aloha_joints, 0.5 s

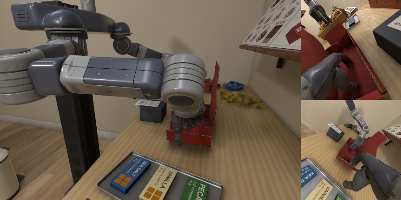R joints 62 84 -88 66 130 -86 -88, 491 -300 131, 1 18 -98, 2 98 18, 53, tips 15 13 125, 23 81 125, 6 80 125, -10 40 66, -22 39 59. L joints 29 70 -91 73 100 -59 -54, 503 26 17, 0 0 -100, -1 100 0, 59, tips 15 -9 125, 24 -83 125, 7 -82 125, -10 -40 66, -21 -39 59. Torso joints 531. Base. Camera 525 -714 378, -27 90 -34, 96 28 -1
[0.511, 1.226, -1.580, 1.278, 1.753, -1.028, -0.942, 0.61, 0.015, -0.009, 0.125, 0.024, -0.083, 0.125, 0.007, -0.082, 0.125, -0.010, -0.040, 0.066, -0.021, -0.039, 0.059, 1.089, 1.461, -1.535, 1.144, 2.277, -1.498, -1.533, 0.55, 0.015, 0.013, 0.125, 0.023, 0.081, 0.125, 0.006, 0.080, 0.125, -0.010, 0.040, 0.066, -0.022, 0.039, 0.059, 0.531, 0.000, 0.000, 0.000]

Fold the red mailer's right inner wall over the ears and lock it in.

[0.502, 1.200, -1.592, 1.244, 1.747, -1.018, -0.972, 0.61, 0.015, -0.011, 0.125, 0.023, -0.084, 0.125, 0.006, -0.085, 0.125, -0.010, -0.040, 0.067, -0.021, -0.039, 0.059, 1.072, 1.459, -1.528, 1.113, 2.274, -1.520, -1.536, 0.55, 0.015, 0.013, 0.125, 0.023, 0.081, 0.125, 0.006, 0.080, 0.126, -0.010, 0.040, 0.066, -0.021, 0.039, 0.059, 0.529, 0.000, 0.000, 0.000]
